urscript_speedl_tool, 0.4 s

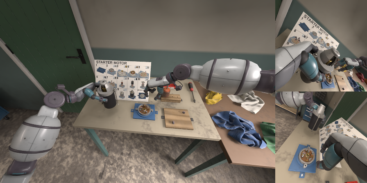R 91 488 470, -12 99 0, -92 -11 37, 23, tips 21 27 153, 22 86 155, 9 54 93. L -185 432 440, 95 30 -6, -4 -8 -100, 77, tips 13 -11 153, 32 -106 155, 8 -110 155. Base. Camera 611, 0 69 73, 100 0 0

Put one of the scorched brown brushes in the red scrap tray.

speedl(in_tool([0.071, 0.014, 0.062, 0.03, -0.06, -0.42]), a=5) # right
rq_move(255) # right
set_thumb([0.003, 0.024, -0.005]) # right
set_index([0.004, -0.022, -0.007]) # right
set_middle([0.001, -0.001, -0.005]) # right
speedl(in_tool([0.000, 0.000, 0.000, 0.00, 0.00, 0.00]), a=5) # left
rq_move(122) # left
set_thumb([0.000, 0.000, 0.000]) # left
set_index([0.000, 0.000, 0.000]) # left
set_middle([0.000, 0.000, 0.000]) # left
set_base([0.000, 0.000, 0.000])
